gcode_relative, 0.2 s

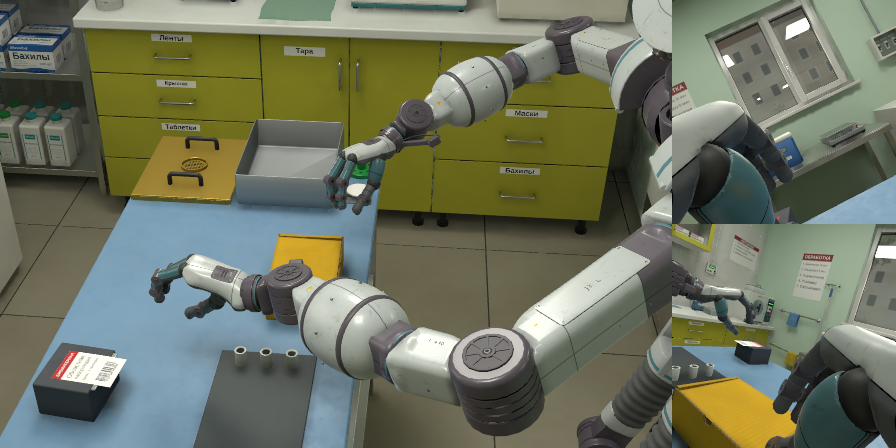R 655 -261 143, 24 54 -80, 76 41 51, 25, tips 21 36 153, 30 80 155, 5 81 154. L 936 148 172, 64 -20 -74, -75 5 -66, 43, tips 21 -26 154, 30 -89 155, 6 -89 155. Base. Camera 511 1496 1247, 8 -83 -55, -100 -10 0

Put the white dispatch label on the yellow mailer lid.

T1 G91 G1 X32.3 Y-8.4 Z-1.9 A-8.3 B0.6 C7.0 S24.6
T2 G91 G1 X22.2 Y41.1 Z-3.0 A1.8 B-2.8 C1.4 S43.0
